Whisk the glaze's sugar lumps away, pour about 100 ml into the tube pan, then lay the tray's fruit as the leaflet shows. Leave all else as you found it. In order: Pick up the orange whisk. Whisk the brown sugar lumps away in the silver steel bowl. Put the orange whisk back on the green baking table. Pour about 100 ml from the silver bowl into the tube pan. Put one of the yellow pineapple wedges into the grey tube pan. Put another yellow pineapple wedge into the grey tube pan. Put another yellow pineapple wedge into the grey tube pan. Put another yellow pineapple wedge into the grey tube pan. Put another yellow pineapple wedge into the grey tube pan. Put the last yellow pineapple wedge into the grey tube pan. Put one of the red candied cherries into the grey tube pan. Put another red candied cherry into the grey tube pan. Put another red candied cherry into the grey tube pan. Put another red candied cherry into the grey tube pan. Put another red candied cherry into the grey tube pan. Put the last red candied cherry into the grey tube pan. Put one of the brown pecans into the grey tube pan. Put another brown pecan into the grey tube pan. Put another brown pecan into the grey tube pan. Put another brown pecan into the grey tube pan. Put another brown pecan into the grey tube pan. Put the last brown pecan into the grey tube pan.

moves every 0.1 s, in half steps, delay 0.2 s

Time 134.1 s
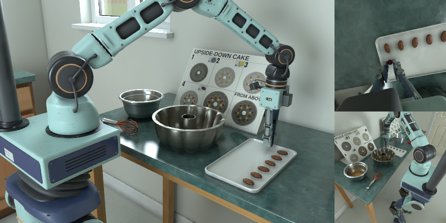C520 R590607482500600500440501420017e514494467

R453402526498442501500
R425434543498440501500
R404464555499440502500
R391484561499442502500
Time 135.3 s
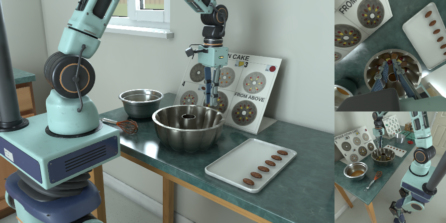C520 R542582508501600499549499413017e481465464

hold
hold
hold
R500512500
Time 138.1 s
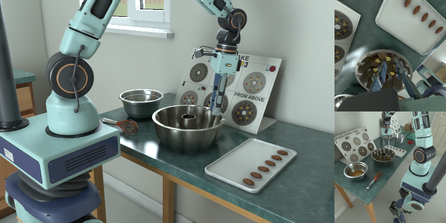C520 R546583486487599503506504400028e486466457

R533510376501550512500
R534512375501550512500
R533514378501548512500
R530518383501548512500
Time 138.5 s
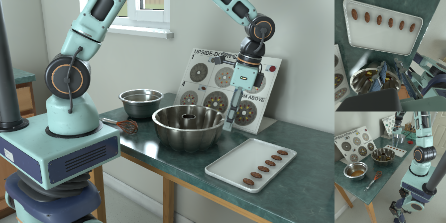C520 R553585460480597511469505405028e493469448

R526540403501548512500
R520562432503544510500
R511562466502530506500
R504546486501518502500
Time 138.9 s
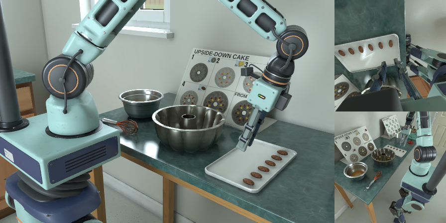C520 R560590435477595521436502423028e504476438

R500522500
hold
R500500500
hold
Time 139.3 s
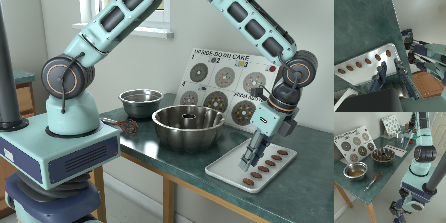C520 R561600430477594526425500434028e510482435

hold
hold
R500510500
R502522501
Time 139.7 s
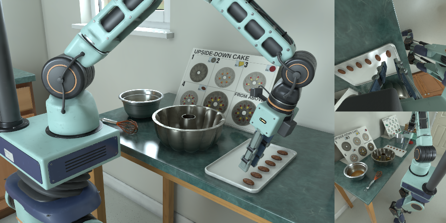C520 R561600430478594526425500434028e510482435

R502538501501500502500
R502546499
R501540498
R500528500
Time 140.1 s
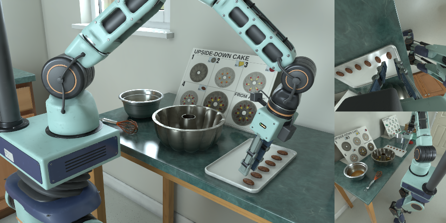C520 R561605431477594526425500434028e512485435

R500512500
hold
R500500500
R500500500500500500488
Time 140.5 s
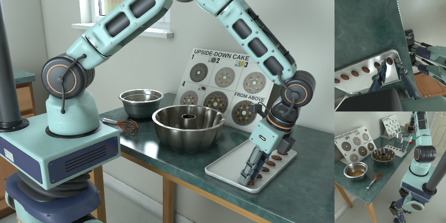C520 R562611430477594526425500434028e515488434

hold
hold
hold
hold
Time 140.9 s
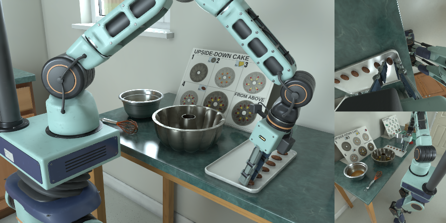C520 R562611430477594526425500434019e515488434

hold
R500484500
R500464500500502500500
R499432502
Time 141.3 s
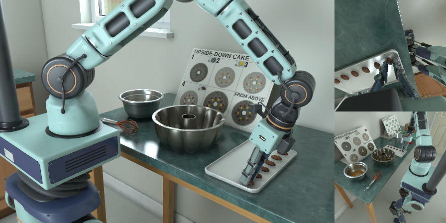C520 R561611430477594526425500434018e515488434

R495406506500502500500
R488396522500504500500
R476404545500504500500
R459432574500504500500
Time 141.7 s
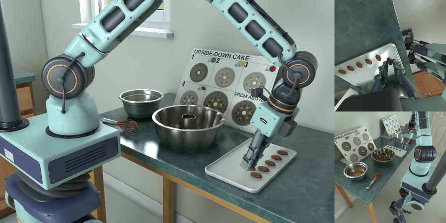C520 R561597431478594526424500435018e509481435

R447464597501504502500
R442486609501504502500
R442494609500504500500
R442496607500504500500
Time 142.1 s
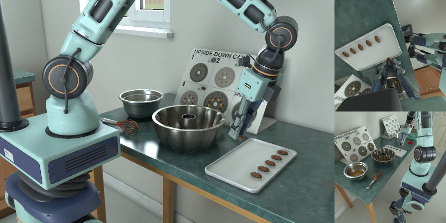C520 R553582445479594527422500437018e495470442

R442498609501504502500
R442498609501504502500
R442496607500504500500
R440496607502504499500
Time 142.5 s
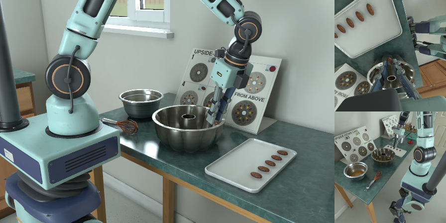C520 R540581469480594527420500440018e484463448

R442496607502504501500
R443496606
R443498604500504500500
R448506594
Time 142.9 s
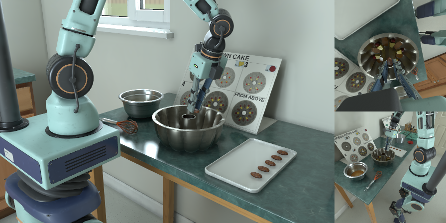C520 R527581492481594527418500442018e475460453

R459514574502504499500
R476526547
R490530522
R499520504
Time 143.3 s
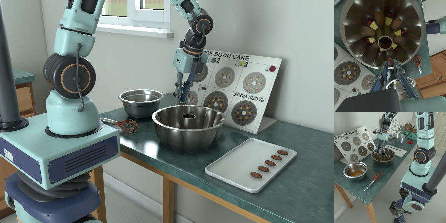C520 R516582512482594527417500444018e471460458

hold
hold
hold
hold
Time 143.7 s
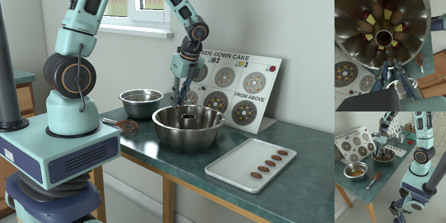C520 R515586515481594528417500445018e473461460

hold
hold
R499514498
R499530496
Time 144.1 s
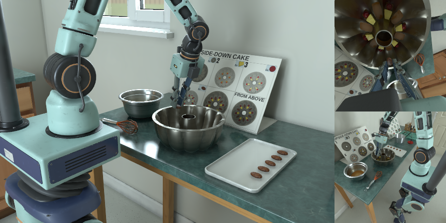C520 R515586515482594528417500445018e473461460

R500556494
R500574494501500502500e551524516
R499578496e555528517
R499568498e546528516
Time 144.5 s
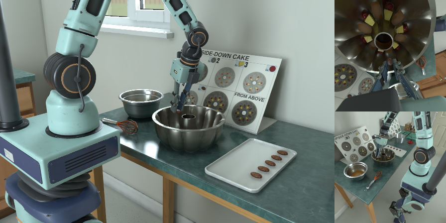C520 R514593514482594528417500445018e477463462

R500548500e531522512
R500532500499502498503e521514506
R500514500
R500504500500500500500
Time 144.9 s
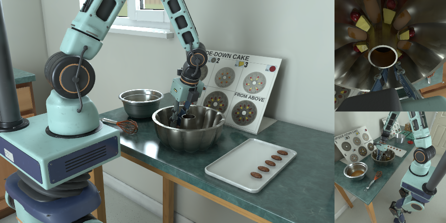C520 R514607513481594529417500445018e487469465

hold
hold
hold
hold
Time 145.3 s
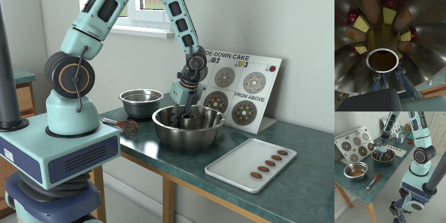C520 R514609513481594529416500445020e488469466

R499484498
R499464498500498500507
R500430500
R501404498500496500500
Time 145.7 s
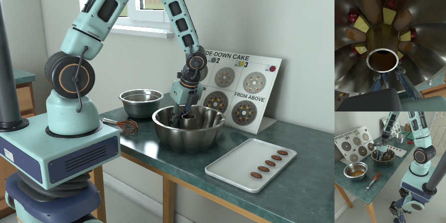C520 R514608513481594529416500445021e487469465

R508398485498494501500
R522410469498494501500
R545448441500492500500
R565480416501490502500
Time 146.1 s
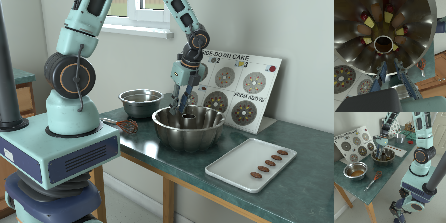C520 R515589512481594528418500443028e476462459

R571502402499492502500
R573508400498492501500
R574508397500492500500
R576508397500492500500
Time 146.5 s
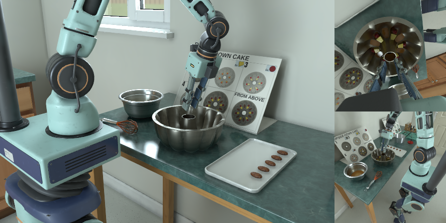C520 R527583496479594527422500438028e478461455

R575510399500492500500
R573510402499492498500
R573508400498490499500
R573508400498492499500
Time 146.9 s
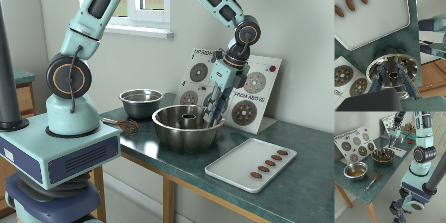C520 R544584474477594526425500433028e489467450

R575510399500492500500
R572518404500492500500
R557542423499492498500
R541562442499492498500
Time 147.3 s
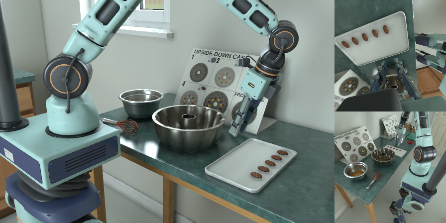C520 R560586452475594524430500429028e503475444

R523560470
R510546491498498499500
R501522502
hold
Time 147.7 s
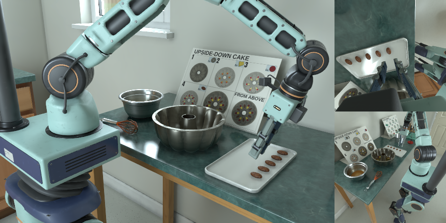C520 R569597439473594523434500425028e514487439

hold
hold
R499510498
R499522498
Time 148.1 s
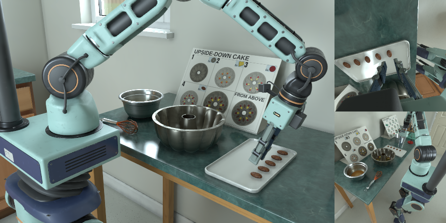C520 R570600440474594522434500425028e515488439

R498538499502500499500
R498546499
R498542499
R500528500
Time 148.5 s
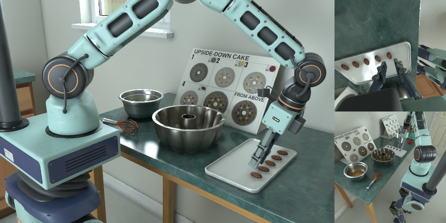C520 R569604439474594522434500425028e516489439

R500514500
hold
R500500500
R500500500500500500488
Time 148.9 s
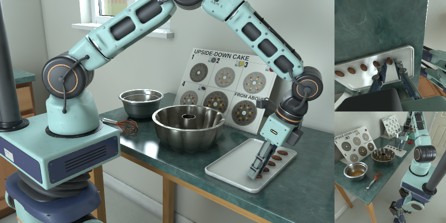C520 R569611439474594523434500425028e518493438

hold
hold
hold
hold
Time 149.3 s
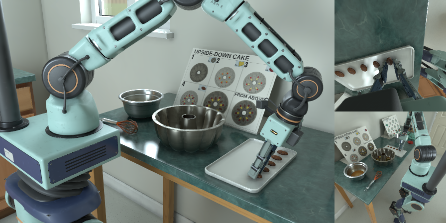C520 R569611439474594523434500425019e518493438

hold
R500484500500498500500
R500462500500494500500
R500428500500488500500
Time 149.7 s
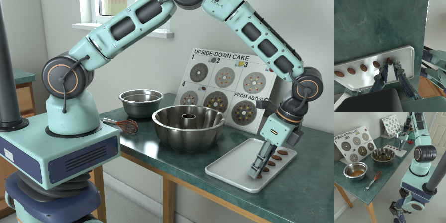C520 R569611439474594523434500425018e518493438

R495404504500484500500
R478394519500478500500
R457404540500474500500
R435434563499472502500
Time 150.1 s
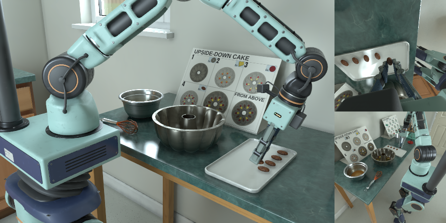C520 R569597439473594521440501420018e513486439

R419466580499472502500
R414488585501474502500
R409494589501474502500
R409496587501476502500
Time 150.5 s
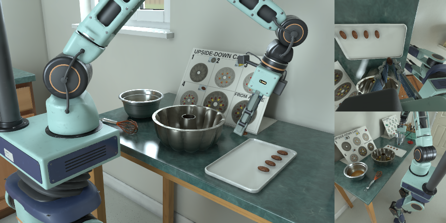C520 R556582451470594514457500410018e500474446

R409496589501476502500e447470518
R411496586501474502500
R411496586501474502500
R411496588501476502500
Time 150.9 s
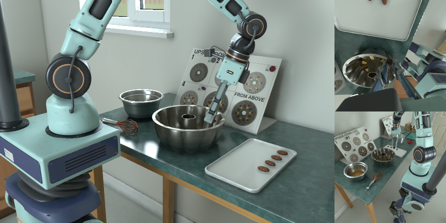C520 R536581470467594508475500403018e488466451

R411496588500476500500
R422504575500478500500
R435514563501480502500
R461526538501486502500
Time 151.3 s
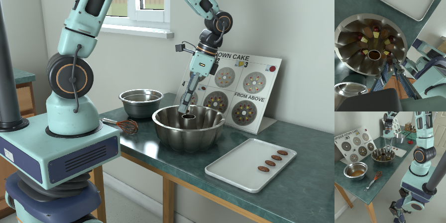C520 R516580489466594501494499400018e478462456

R484532517502492501500
R497522503
hold
hold
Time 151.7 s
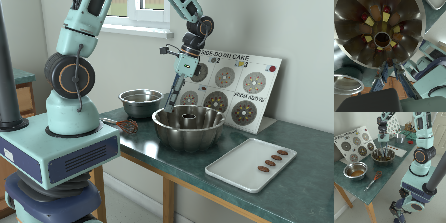C520 R507585498466594497506499400018e477462460

hold
hold
hold
hold
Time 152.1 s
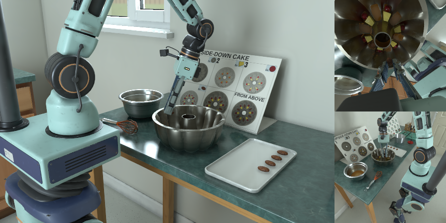C520 R507586498466594498506500400018e477462460

hold
R500514500
R500530500
R500556500
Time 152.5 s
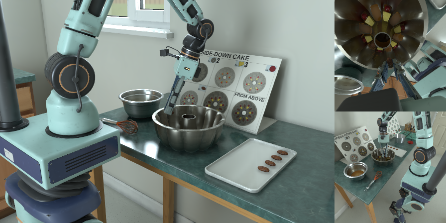C520 R507586498466594498506500400018e477462460

R502574499
R500578500
R500566500
R500548500499498498500
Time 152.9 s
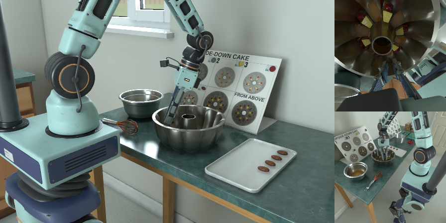C520 R507597498466594498506500400018e484466464

R500530500499498498503
R500514500
hold
hold
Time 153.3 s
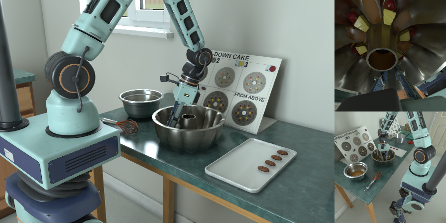C520 R507608498466594497506500400019e490471468

hold
hold
R500482500500502500500
R500460500500504500507
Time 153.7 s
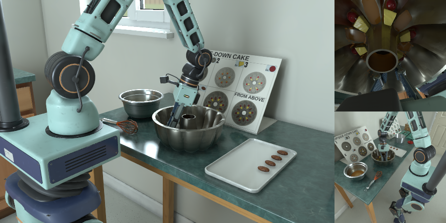C520 R507609498466594497506500400021e490471468

R500424500500508500500
R503398497500512500500
R521398486500514500500
R541416469501516502500
